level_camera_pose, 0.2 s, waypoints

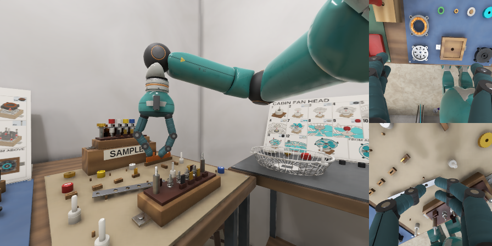R -74 78 355, -3 100 -2, 98 3 18, 13, tips 0 -16 146, 12 15 147, -12 14 146. L -434 -113 -68, 0 100 0, 70 0 72, 126, tips 0 75 145, 12 -74 147, -12 -74 147. Base. Head -46 1. Camera 159, 0 2 100, 100 0 0
R481520339497600498598503518013t500500500i500500500m500500500 L392472233500600500570500572126t500500500i500500500m500500500 B500500500 E500500

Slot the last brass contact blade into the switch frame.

R471522345498600500598502517013m500501500 E501501
